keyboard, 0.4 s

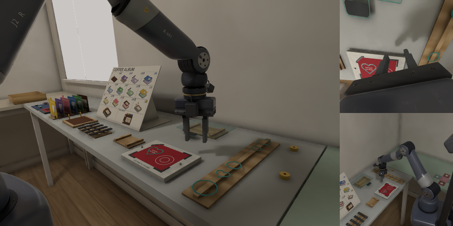R 64 228 563, 0 100 0, 93 0 -38, 42. Base. Camera 284, -2 25 97, 100 6 0

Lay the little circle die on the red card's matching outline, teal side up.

> d88 s6 e12
